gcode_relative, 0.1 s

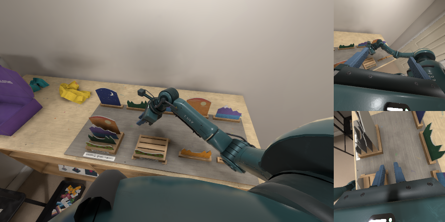R 523 -55 111, 31 55 -77, 87 -49 0, 25. L 398 178 524, 11 -94 -32, -88 -24 40, 110. Base. Head -21 47. Camera 104 -28 605, 64 -24 -73, -35 -94 0

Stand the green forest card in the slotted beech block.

T1 G91 G1 X22.5 Y-8.1 Z1.8 A0.6 B-0.3 C0.0 S24.9
